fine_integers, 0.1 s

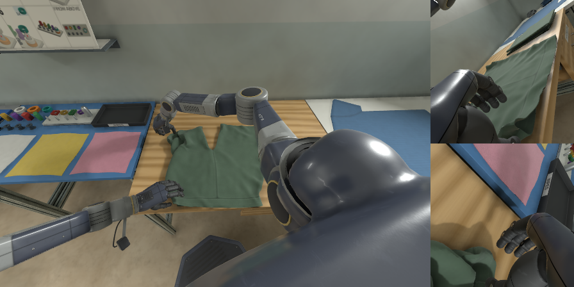R 667 -145 190, 10 -29 -95, 60 78 -17, 44, tips 15 17 124, 21 76 126, 4 76 126, -12 77 121, -28 79 109. L 348 -26 169, -4 -50 -87, 6 86 -50, 50, tips 15 -14 124, 21 -80 125, 4 -79 125, -12 -80 122, -28 -82 109. Base. Head -34 52. Camera 97 -43 769, 51 -35 -79, -56 -83 0
66681,-14470,19002,9095,27853,-3616,4383,1470,1725,12442,2120,7603,12557,418,7612,12551,-1237,7728,12145,-2762,7871,10893,34805,-2636,16921,-1071,-30108,8097,5049,1531,-1403,12431,2070,-7965,12500,402,-7938,12525,-1227,-7956,12177,-2755,-8176,10906,0,0,0,-5999,9002

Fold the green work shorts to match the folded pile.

66801,-14475,18618,9098,27853,-3611,4404,1481,1695,12444,2117,7661,12577,420,7614,12555,-1240,7708,12142,-2761,7853,10894,34760,-2666,16574,-1071,-30105,8096,5045,1537,-1393,12432,2066,-7975,12498,407,-7970,12518,-1223,-7973,12178,-2754,-8194,10904,2,-1,0,-5999,9002
